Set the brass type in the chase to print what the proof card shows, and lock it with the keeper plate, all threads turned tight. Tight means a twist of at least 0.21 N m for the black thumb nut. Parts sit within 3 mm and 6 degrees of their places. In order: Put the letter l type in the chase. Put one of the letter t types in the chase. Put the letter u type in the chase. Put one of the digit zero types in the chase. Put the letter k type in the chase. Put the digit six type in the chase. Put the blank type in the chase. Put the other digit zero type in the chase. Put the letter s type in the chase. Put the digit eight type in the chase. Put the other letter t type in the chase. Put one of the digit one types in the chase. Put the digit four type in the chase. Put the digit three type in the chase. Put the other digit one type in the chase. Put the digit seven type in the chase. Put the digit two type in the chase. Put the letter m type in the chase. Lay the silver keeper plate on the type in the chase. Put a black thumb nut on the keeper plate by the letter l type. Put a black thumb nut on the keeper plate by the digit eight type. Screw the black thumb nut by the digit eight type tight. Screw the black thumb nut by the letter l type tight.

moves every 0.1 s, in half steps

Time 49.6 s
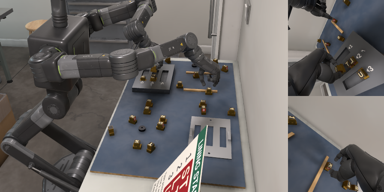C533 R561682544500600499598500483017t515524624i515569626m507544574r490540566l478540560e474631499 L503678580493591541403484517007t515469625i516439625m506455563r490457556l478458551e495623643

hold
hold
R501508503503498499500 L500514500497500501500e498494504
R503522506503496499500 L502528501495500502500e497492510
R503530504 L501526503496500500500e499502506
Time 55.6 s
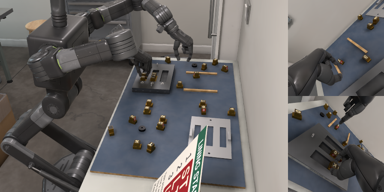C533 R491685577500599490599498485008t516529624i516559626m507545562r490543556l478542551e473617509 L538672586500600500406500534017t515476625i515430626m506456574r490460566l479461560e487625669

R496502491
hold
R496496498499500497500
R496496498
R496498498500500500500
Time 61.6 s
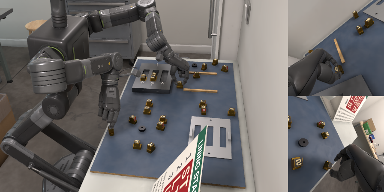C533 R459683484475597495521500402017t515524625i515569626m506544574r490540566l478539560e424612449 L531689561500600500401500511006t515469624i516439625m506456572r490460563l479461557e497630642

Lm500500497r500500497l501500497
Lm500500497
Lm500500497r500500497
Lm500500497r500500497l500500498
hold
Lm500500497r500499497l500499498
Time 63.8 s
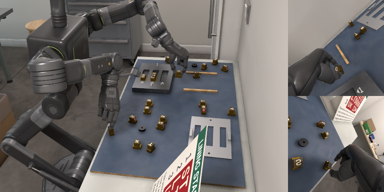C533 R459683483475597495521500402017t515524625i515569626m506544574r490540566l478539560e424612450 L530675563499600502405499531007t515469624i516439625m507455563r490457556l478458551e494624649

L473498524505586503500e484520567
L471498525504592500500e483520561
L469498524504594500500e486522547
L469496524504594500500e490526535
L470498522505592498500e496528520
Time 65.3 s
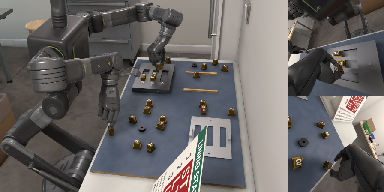C533 R459682484475597495521500402017t515524625i515569626m506544574r490540566l478539560e424611450 L507675581517598492594486531007t515469624i516439625m507455563r490457556l478458551e493638658

L473500524498582495500e506502485
L480506521500564496500e505502487
L485512515501544498500e503498490
L492508507500522500500e501494494
L496502503
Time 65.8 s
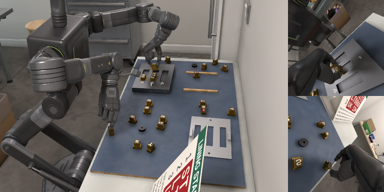C533 R459682484475597495521500402017t515524625i515569626m506544574r490540566l478539560e424611450 L503677585514597482597483481007t515469624i516439625m507455563r490457556l478458551e494638655

hold
hold
R496508498500492500500 L498516504499500502500
R495520497498484499500 L499532506498500504500t502488497
R496526498498488499500 L498530504
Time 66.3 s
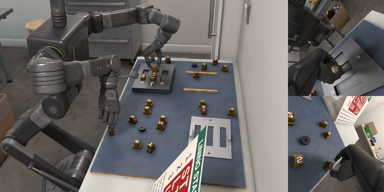C533 R459686483475597493528500404017t515524625i515569626m506544574r490540566l478539560e423612449 L503682585512598482597485481007t515469624i516439625m507455563r490457556l478458551e494640656

R498526499 L499518502
R499518502500498500500 L495508502499500502500
R499510502t500504500i500495500 L495502502502500505500
Rt500506500i500493500 L500502500502500517500
R497500501t500506500i500493500 L505504498505500528500e508500473
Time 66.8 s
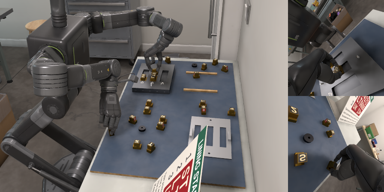C533 R459689483475597492529500404012t515527625i515566626m506544574r490540566l478539560e425614449 L503684585506598482598490481007t516469624i516439625m507455563r490457556l478458551e494642655

Rt500505500i501492500 L505506496503500524500e508492477
Rt500500499i501492500 L503506495502500513500
Rt500502499i500495499 L500504496
Rt500507498i500494497r500500499l501500499 L498500495
Rt501513497i501491496m500500497r500500497l501500497
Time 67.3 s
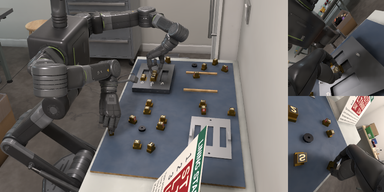C533 R459690483475597492529500404008t515528624i516560626m506544574r490540566l479539559e425615449 L503686584495599485598502481007t516469624i516439625m507455563r490457556l478458551e496642650

Rt501516496i502489496
Rt501514496m500500497r500500497 L499498502
Ri502488496m500500497r500500497l501500497
Rt501512497m500500497
Rm500500497r500500497
Rm500500497r500500497l500500498
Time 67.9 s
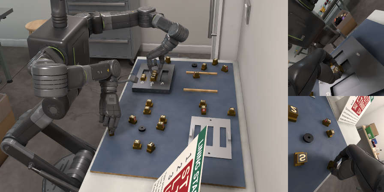C533 R459690483475597492529500404007t515530624i516560626m506544569r490540561l479539555e425615449 L503686584495599485598502481007t516469624i516439625m507455563r490457556l478458551e496642650

R498496504
Rt501513497m500500497r500501498l500501498
hold
R499498502m500500497r499501499
hold
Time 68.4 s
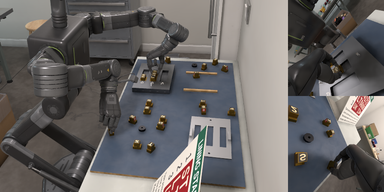C533 R459690483475597492529500404007t515530625i516560626m506544564r490540558l479540552e425615449 L503686584495599485598502481007t516469624i516439625m507455563r490457556l478458551e496642650

R499490502m500501498r499501499l500501499
R498478504
R498464504
R499450502r500501499l500501499
R501444510500498500500e489470508 Lt500494499i500506499
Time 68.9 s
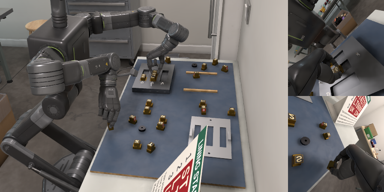C533 R459681483476597492529500404007t515530625i516560626m506545563r490542557l478541551e422612449 L503686584495599485598502481007t516469624i516439625m507455563r490457556l478458551e496642650

R507448529502492501500 Lt500499500i500501500
R518462560503482504500r500502499 Lt500501500i500499500
R530482591502472505500 L499498502t500502500i500499500
R538494614502466505500e596458579 L499484502t500502499i500498499
R540498624503464506500e595464593 L499464502t500503500i500498500
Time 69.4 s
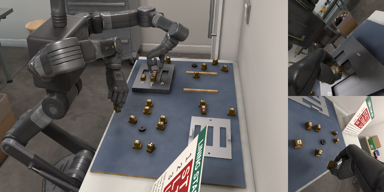C533 R466675504474596488549503413007t515530625i516560626m506545563r490543556l478542551e436602461 L503684583495599485598502481011t516472624i515436625m507455563r490457556l478458551e496641650

R538498627503462506500e588472598 L501448507501492498500t500504500i500496500e498470508
R538498627502460508500e582482601 L504444514501480498500i500495500m500501505r500500503l500501504e494468519
R539498628502460508500e573492604 L513452526503458499500m500501504r500501504l500501503e486474538
R540498627503460506500e564498601 L523464537507436499500m500502508r500502507l501502506e481482560
R541498629503460506500e554504602 L530476546509418500500m500501507r500501504l500500503e471488575
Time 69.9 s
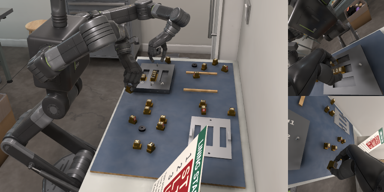C533 R477675537473594480577509436007t515530625i516560626m506545563r490543556l478542551e457597488 L508672590501599488598501518016t516475624i515431625m507457569r490459561l479460555e493634658

R540498627501460507500e547510603 L532488549508410502500m500500506r500499503l500500503e463494580
R540498627501460507500e540514602 L534496550508408502500t499500500r500500502l500500502e462498579
R540498624501462507500e533520598 L534498550509408505500m499499502e457498575
R539500621500462504500e539550587 L532498549508408507500e453496570
R538498614500462504500e539568578 L532496545506412506500r500500502l500500501e452496563
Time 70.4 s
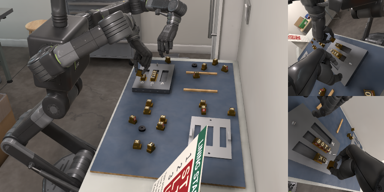C533 R488676571475592469593514467007t515530625i516560626m506545563r490543556l478542551e468603515 L517672604503600498551500586017t515475624i516431625m506456574r490459564l478460558e482633678

R533502595500468504500e529562568 L527496538504426505500r500500502e460498549
R523510567499478502500e520550552 L520496527503448504500r500501501e469498536
R514512537500488500500e513540530 L510498515501468503500r500501501l501501501
R507506513
R501498498501498498500
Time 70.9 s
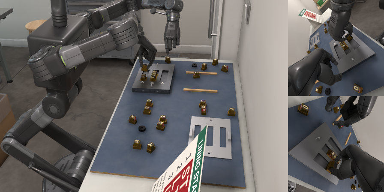C533 R493678583477591465597517481007t515530625i516560626m506545563r490543556l478542551e473615527 L522672609500600500518500598017t515475624i516431625m506456574r490460566l479461560e476632686

L496498498
hold
hold
hold
R497498496 L497498496
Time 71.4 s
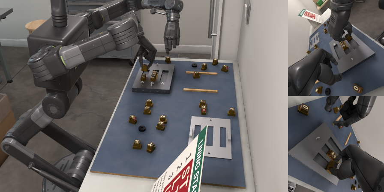C533 R493678583478591465597516481007t515530625i516560626m506545563r490543556l478542551e473615526 L522672609500600500519500598017t515475624i516431625m506456574r490460566l479461560e476632686

L496498495
hold
hold
hold
R495498497503500499500t502513496
R492502493504498500500
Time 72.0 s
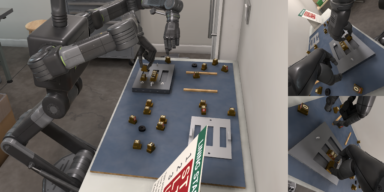C533 R492678583478592466597516481007t515530625i516560626m506545563r490543556l478542551e473615526 L521672609500600500519500598017t515475624i516431625m506456574r490460566l479461560e476632686

R492514493
R497526496
R498526499
R498518499e506522501
R499508497501500498500e507526499
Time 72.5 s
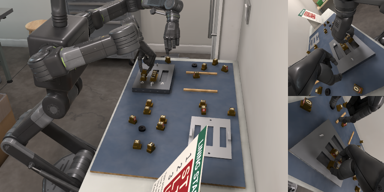C533 R492684582478592467597517482007t516530624i516560626m506545563r490543556l478542551e475619525 L521672609500600500519500598017t515475624i516431625m506456574r490460566l479461560e476632686

R502502496501500494500e505520498
R496502498499500481500e501504507
R489504499495500472500
R488504498495500477500
R491506495498500487500e503516506
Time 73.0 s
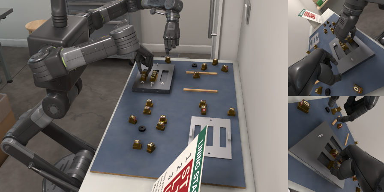C533 R491685582493593464598500482007t516530624i516560626m506545563r490543556l478542551e475620527 L521672609500600500519500598017t515475624i516431625m506456574r490460566l479461560e476633686

R493504492e506526497
R495502493e506522494
hold
R496498498
hold
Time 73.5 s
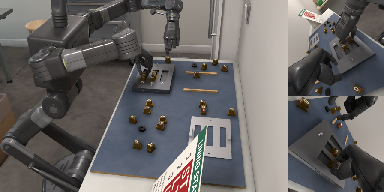C533 R491686581494593464598499482007t516530624i516560626m506545563r490543556l478542551e476624525 L521672609500600500519500598017t515475624i516431625m506456574r490460566l479461560e476633686

R496498498
Rt501509497i501491497
Rt500503499i500497499
Rt500499500i500501500
Rt500498500i500501500
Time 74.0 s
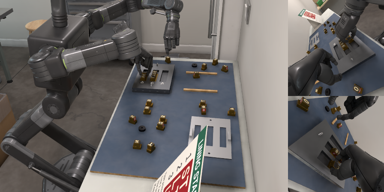C533 R491686581494593464598499482009t516529624i515562626m506545563r490543556l478542551e476624525 L521672609500600500519500598017t515475624i516431625m506456574r490460566l479461560e476633686

Rt500498500i500501500
Rt500497500i500502500
Rt500495500i500506499m500500502r500499501l500499501
Rt500497500m500501504r500499502
Rt500499500m500500505r500498506l501498505
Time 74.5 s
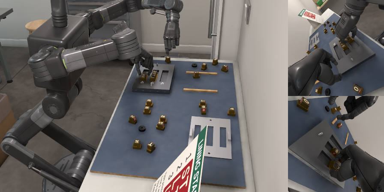C533 R491686581494593464598500482017t515525624i515568625m506546566r490542557l478541552e476624525 L521672609500600500519500598017t515475624i516431625m506456574r490460566l479461560e476633686

Ri500501500m500498507r500499504l501499504
Rr500498507l500500505
R496496498r500499505l500499504
R496492498m500500502l500499504
R498474499m500500502r500500502
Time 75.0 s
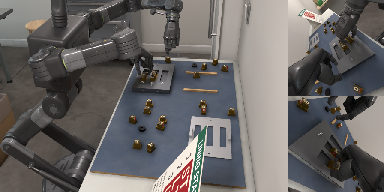C533 R491685581494593464598500482016t515525624i515569625m506543572r490540565l478539559e476624525 L521672609500600500519500598017t515475624i516431625m506456574r490460566l479461560e476633686

R498458495500498500500t500499500i500501500m500500502
R495466484503488499500m500500502
R490486467504472500500l501500500
R489498444507448499500e488476400
R486498424509430500500e475482352
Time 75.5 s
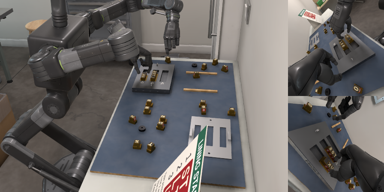C533 R490680573504595468600499510017t515525624i516570625m506543574r490540566l479539559e474619512 L521672609500600500519500598017t515475624i516431625m506456574r490460566l479461560e476632686

R482496411510418503500e455502319
R481500405511412506500e427524299
R483498406510412507500e398536299 L498496499
R482498411509416509500e377528328
R486498422507426508500e379504375 Le500500500
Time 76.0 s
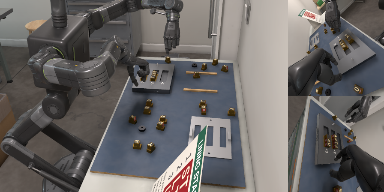C533 R486680550517597484564501577017t515524624i516570625m506543574r490540566l479539559e453623464 L521672609500600500519500598017t515475624i516431625m506456574r490460566l479461560e476632686

R491498433507438508500e396498414 Le500502500
R493496442507444508500e421512441 Le500500500
R496498441505444507500
R495500438502444508500
R492498439502442508500
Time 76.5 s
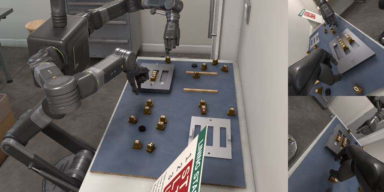C533 R484680534516599497517500598017t515524624i516570625m506543574r490540566l479539559e432628448 L521672609500600500519500598017t515475624i516431625m506456574r490460566l479461560e476633686

R491498433500434509500 L497496505500492500500
R489498424499424511500 L497496514500482500500
R489498416498414512500e517512507 L496498528500466500500
R489498412496410511500 L498498542500448500500
R489498412493410510500 L496508553500436500500
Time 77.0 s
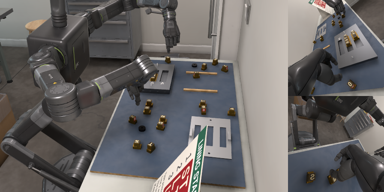C533 R481680515507600505455499589017t515524624i516570625m506543574r490540566l479539559e431634447 L521672614500600500495500600017t515475624i516431625m506456574r490460566l479461560e469633692

R487498415491414509500 L495526556500432500500
R491502429489428508500 L496538545500440500500
R494512449490448506500e523498512 L496544532500456500500
R497514469493468505500e516496509 L497536519500474500500e474510513
L498518508e490498506
